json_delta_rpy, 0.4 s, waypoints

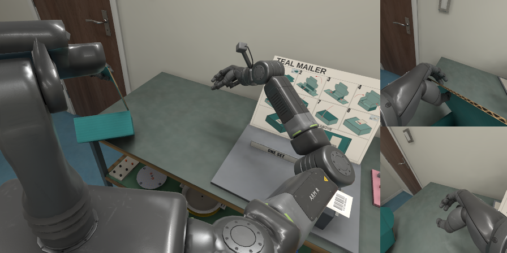R 663 -196 1022, 9 74 -67, 99 -13 0, 28, tips 15 25 124, 24 68 126, 6 68 125, -10 40 66, -21 39 60. L 661 207 1035, 14 -74 -66, -99 -16 -3, 26, tips 15 -26 124, 24 -68 126, 5 -65 125, -11 -40 66, -22 -39 59. Base. Camera -83 -154 1441, 76 5 -65, 8 -100 3

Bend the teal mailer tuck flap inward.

{"right": {"position": {"x": -0.7, "y": 1.6, "z": 0.4}, "rotation": {"roll": 0.0, "pitch": 0.1, "yaw": -0.5}, "grip": 0.32, "thumb": {"thumb_x": 0.0, "thumb_y": -2.0, "thumb_z": 0.0}, "index": {"index_x": 0.0, "index_y": 2.0, "index_z": -1.0}, "middle": {"middle_x": 0.0, "middle_y": 2.0, "middle_z": 0.0}, "ring": {"ring_x": 0.0, "ring_y": 0.0, "ring_z": 0.1}, "little": {"little_x": 0.4, "little_y": -0.1, "little_z": -0.7}}, "left": {"position": {"x": -0.5, "y": -4.7, "z": -13.5}, "rotation": {"roll": 0.8, "pitch": 1.5, "yaw": -0.5}, "grip": 0.25, "thumb": {"thumb_x": 0.1, "thumb_y": -0.6, "thumb_z": -0.2}, "index": {"index_x": 0.0, "index_y": 0.1, "index_z": 0.1}, "middle": {"middle_x": -2.0, "middle_y": 5.0, "middle_z": -1.0}, "ring": {"ring_x": -0.7, "ring_y": 0.2, "ring_z": -1.0}, "little": {"little_x": 0.2, "little_y": 0.0, "little_z": -0.4}}, "base": {"forward": 0.2, "left": 0.0, "turn_left": 0.0}}
